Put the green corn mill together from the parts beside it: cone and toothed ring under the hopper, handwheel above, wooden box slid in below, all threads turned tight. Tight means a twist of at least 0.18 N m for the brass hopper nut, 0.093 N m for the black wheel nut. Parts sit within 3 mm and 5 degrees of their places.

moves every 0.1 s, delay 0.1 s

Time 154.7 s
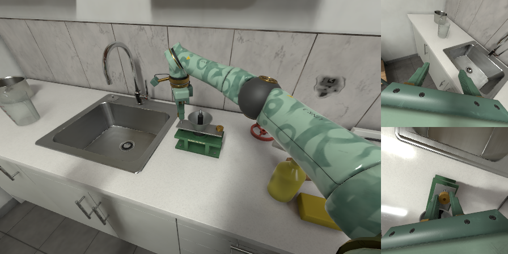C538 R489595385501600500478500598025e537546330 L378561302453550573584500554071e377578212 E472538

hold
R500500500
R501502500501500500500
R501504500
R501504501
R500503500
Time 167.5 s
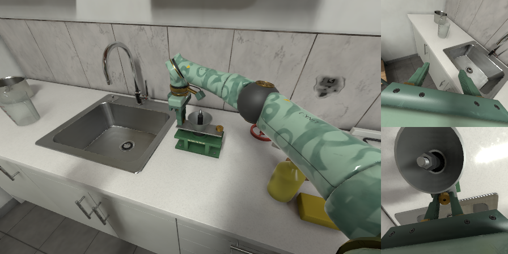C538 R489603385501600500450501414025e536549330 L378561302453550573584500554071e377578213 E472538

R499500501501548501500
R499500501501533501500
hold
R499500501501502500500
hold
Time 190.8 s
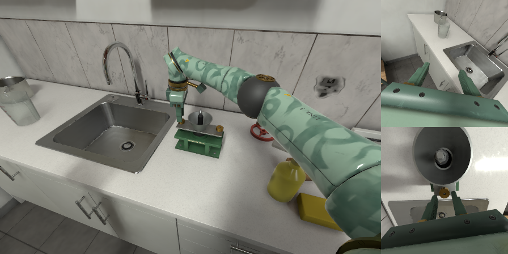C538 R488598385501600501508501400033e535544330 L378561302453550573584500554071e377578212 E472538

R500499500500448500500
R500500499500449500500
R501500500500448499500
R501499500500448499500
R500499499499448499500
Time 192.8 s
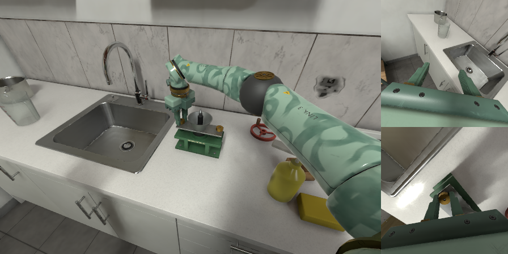C538 R489604385501600501571498570025e537543330 L378561302453550573584500554071e377578212 E472538

R500500499500503500500
R500500499500521500500
R500500499500541501500
R500500500500550501500
R500500500500552501500e501506499
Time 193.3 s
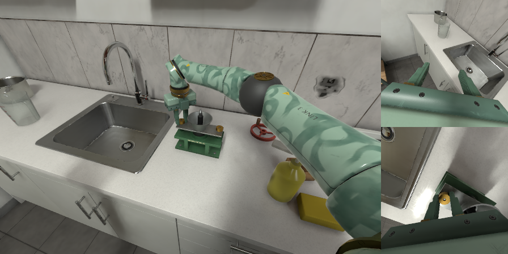C538 R489604385501600501597499525025e537544331 L378561302453550573584500554071e377578212 E472538

R500500500501552501500
R500500500501552501500
R500500500500553501500
R500500500500553501500
R500500500501553501500
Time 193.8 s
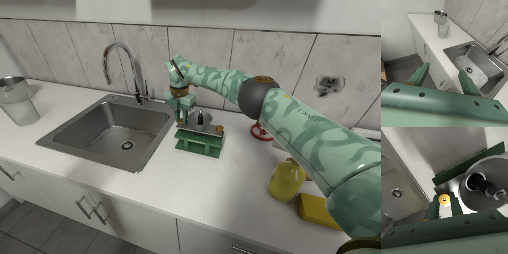C538 R489604385502600501573499432025e536546330 L378561302453550573584500554071e377578213 E472538

R500500500501552501500
R500500500501545501500
R500500500501535501500
R501500500501525501500
R501500500500517501500
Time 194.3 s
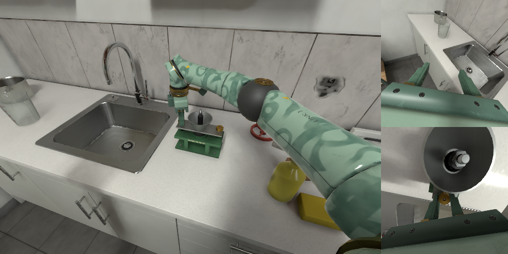C538 R489604385501600501508501400025e537547330 L378561302453550573584500554071e377578213 E472538

R501500500500510501500
hold
hold
R500500500500501500510
R500500500500501500507
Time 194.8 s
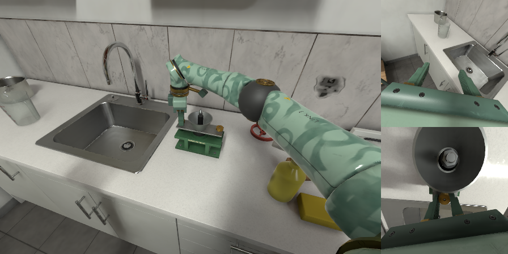C538 R489604385501600501500501400025e537547331 L378561302453550573584500554071e377578213 E472538

hold
R500499499
R500498499
R500493499
R501486499
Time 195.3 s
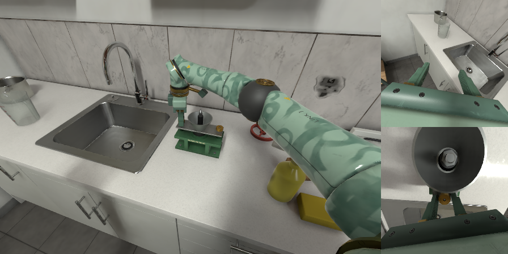C538 R489603385501600501500501400032e537547330 L378561302453550573584500554071e377578213 E472538

R504475499500499500500
R507466497500498500500
R515461494500496500500
R524462492500493500500
R533470490500491500500
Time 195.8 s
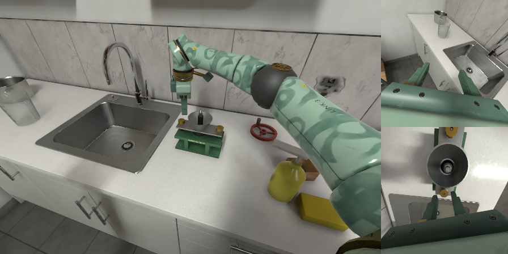C538 R496585383501600501506501400032e547537332 L378561302453550573584500554071e377578213 E472538

R539481487499491500500e546495499
R544493485499491500500
R546503485499491500500
R542515486499491500500
R536525488499491500500
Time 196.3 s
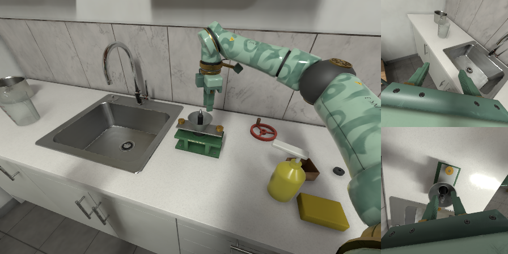C538 R516582376500600501521501402032e568537330 L378561302453550573584500554071e377578212 E472538

R526530492499494500500
R516530495499496500500
R508524497
R502515499
R500507500
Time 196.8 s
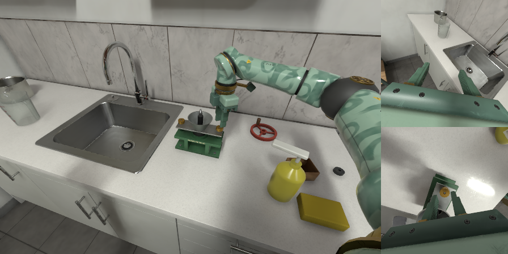C538 R526597373500600500530500405032e582545326 L378561302453550573584500554071e377578212 E472538

R500502499
hold
hold
R501503500
R501507499
R501510499
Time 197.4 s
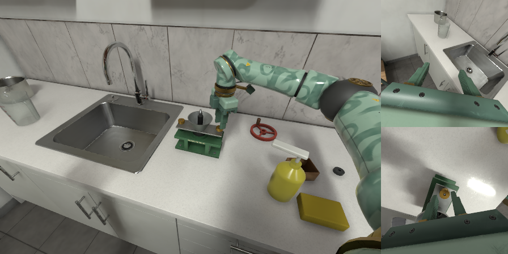C538 R526598373500600500530500405032e582545326 L378561302453550573584500554071e377578213 E472538

R500511500
R500509500
R500506500
R500503499
R500501499
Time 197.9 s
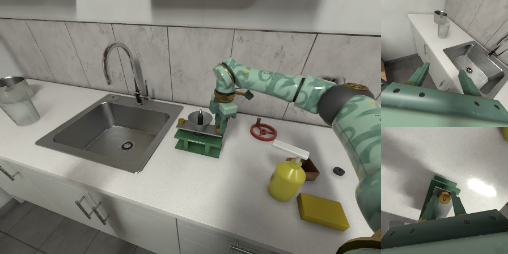C538 R527604373500600500530500405032e582548326 L378561302453550573584500554071e377578212 E472538

hold
hold
R500499499500500500485
hold
hold
hold
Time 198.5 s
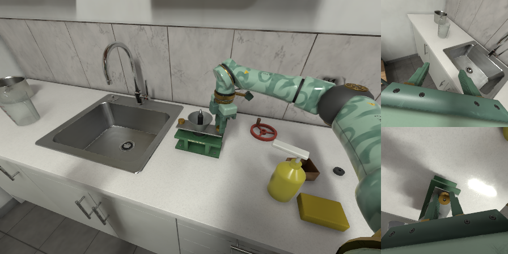C538 R527604373500600500530500405025e582548326 L378561302453550573584500554071e377578212 E472538

R500499499500505500500
R500499499500513500500
R500499499500515500500
R501499499500509500500
hold
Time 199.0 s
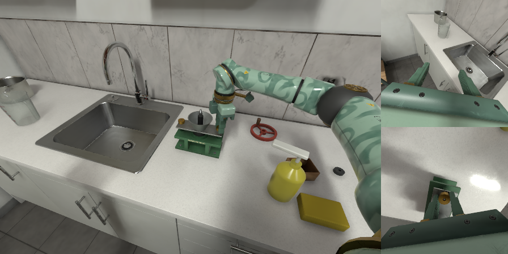C538 R526604373500600500516500401026e582549326 L378561302453550573584500554071e377578212 E472538

hold
R501499499500502500510
R501499499500502500506
hold
hold
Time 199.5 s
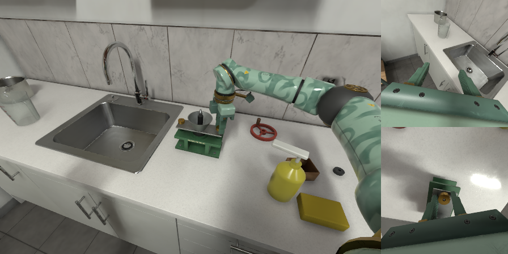C538 R527604373500600500515500401031e582549326 L378561302453550573584500554071e377578213 E472538

R500494500500495500500
R501483500500487500500
R501481499500476500500
R501490499500462500500
R502498499500453500500
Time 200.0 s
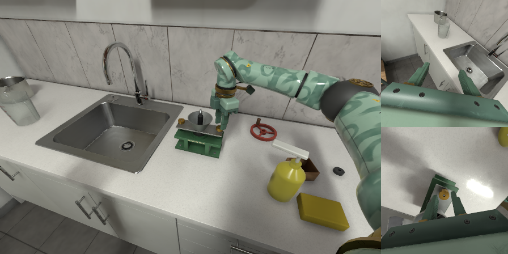C538 R527598373500600500549500413031e582545326 L378561302453550573584500554071e377578213 E472538

R502500499500450500500
R501499499501451500500
R501498500501450500500
R500497500500451500500
R500498500500450499500
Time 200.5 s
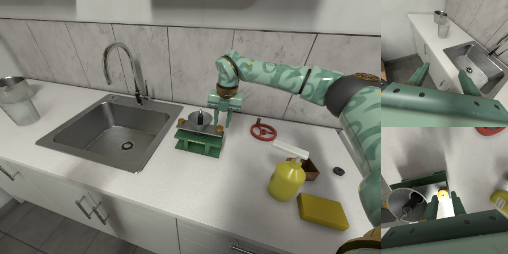C538 R528598373500600500598500480031e583542326 L378561302453550573584500554071e377578213 E472538

R500498500501450500500
R500497499500451500500
R500495499500463500500
R500493500500482500500
R499489500
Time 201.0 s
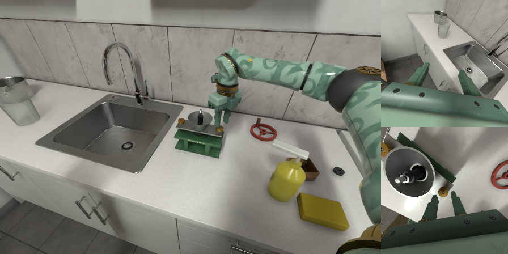C538 R527595373500600500581500559031e583539326 L378561302453550573584500554071e377578212 E472538

R498485500
R498485500
R499487500
R500492500
hold
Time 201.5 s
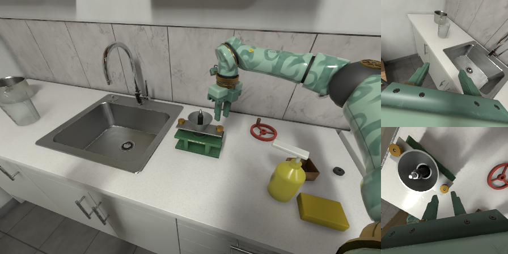C538 R527589373500600500581500559031e582536326 L378561302453550573584500554071e377578213 E472538

R500499499
hold
hold
R506502503502500501519
R513505508505500503500
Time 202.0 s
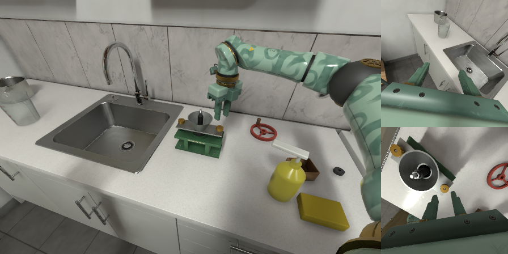C538 R528589374499600501581500559036e583536326 L378561302453550573584500554071e377578213 E472538

R523509514509501506500
R532512519512501508500
R537512521514501509500
R538510522514501510500
R537507521515501510500
